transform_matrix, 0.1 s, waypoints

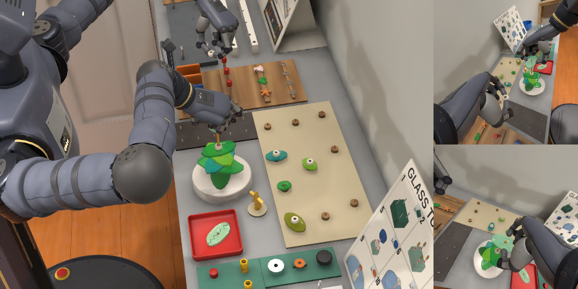R 455 -2 1010, 2 26 -97, 100 -9 0, 19, tips 16 24 107, 17 70 107, 6 45 63, -10 43 56, -22 42 51. L 460 179 1056, -23 -25 -94, -74 67 0, 4, tips 18 -33 106, 19 -60 108, 7 -44 67, -10 -41 60, -21 -41 54. Camera 459 -1107 2012, -1 72 -69, 99 -7 -8
right matrix: 0.086 0.996 0.020 0.455 0.962 -0.089 0.259 -0.002 0.260 -0.003 -0.966 1.010; gripper: 0.019; thumb: 0.016 0.024 0.107; index: 0.017 0.070 0.107; middle: 0.006 0.045 0.063; ring: -0.010 0.043 0.056; little: -0.022 0.042 0.051
left matrix: -0.633 -0.739 -0.232 0.460 -0.695 0.674 -0.250 0.179 0.341 0.003 -0.940 1.056; gripper: 0.004; thumb: 0.018 -0.033 0.106; index: 0.019 -0.060 0.108; middle: 0.007 -0.044 0.067; ring: -0.010 -0.041 0.060; little: -0.021 -0.041 0.054

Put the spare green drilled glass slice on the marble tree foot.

right matrix: 0.080 0.996 0.024 0.455 0.962 -0.084 0.260 -0.002 0.261 0.002 -0.965 0.987; gripper: 0.004; thumb: 0.017 0.032 0.104; index: 0.018 0.062 0.104; middle: 0.006 0.044 0.064
left matrix: -0.631 -0.737 -0.241 0.461 -0.694 0.676 -0.247 0.179 0.345 0.012 -0.938 1.056; gripper: 0.002; thumb: 0.018 -0.033 0.105; index: 0.019 -0.056 0.106; middle: 0.007 -0.043 0.068
